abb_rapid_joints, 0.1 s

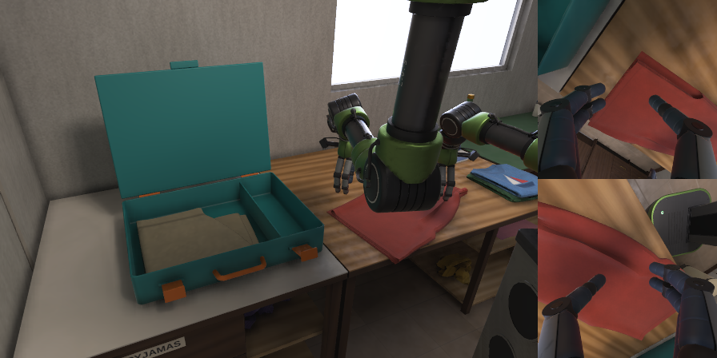R joints -28 8 85 -20 -65 -143, 512 -24 100, -11 0 -99, -99 10 11, 60, tips 0 -39 145, 12 38 147, -12 38 146. L joints 9 -3 102 21 -69 146, 488 250 128, -8 1 -100, 91 -40 -7, 60, tips 0 39 145, 12 -38 147, -12 -38 146. Torso joints 773. Base. Camera -441 399 620, 88 7 -46, 8 -100 -1
T_ROB_R: MoveAbsJ [-27.7,8.2,84.9,-20.0,-65.5,-142.8], vmax, fine, tool0;
T_ROB_R: g_MoveTo 59.7;
T_ROB_R: Set_thumb [0.0,-39.0,145.4];
T_ROB_R: Set_index [11.5,37.8,146.6];
T_ROB_R: Set_middle [-11.5,37.9,146.5];
T_ROB_L: MoveAbsJ [8.7,-3.0,102.1,20.5,-69.5,146.1], vmax, fine, tool0;
T_ROB_L: g_MoveTo 59.7;
T_ROB_L: Set_thumb [0.0,38.9,145.5];
T_ROB_L: Set_index [11.5,-37.9,146.6];
T_ROB_L: Set_middle [-11.5,-37.7,146.4];
Set_torso [773.5];
Set_base [0.0,0.0,0.0];

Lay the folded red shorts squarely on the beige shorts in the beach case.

T_ROB_R: MoveAbsJ [-30.5,6.9,85.7,-26.6,-68.1,-130.7], vmax, fine, tool0;
T_ROB_R: g_MoveTo 62.1;
T_ROB_R: Set_thumb [0.0,-39.3,145.4];
T_ROB_R: Set_index [11.5,39.7,146.6];
T_ROB_R: Set_middle [-11.5,38.3,146.5];
T_ROB_L: MoveAbsJ [5.2,-0.3,97.9,22.2,-67.2,143.6], vmax, fine, tool0;
T_ROB_L: g_MoveTo 63.1;
T_ROB_L: Set_thumb [0.0,40.9,145.5];
T_ROB_L: Set_index [11.5,-38.3,146.6];
T_ROB_L: Set_middle [-11.5,-39.7,146.4];
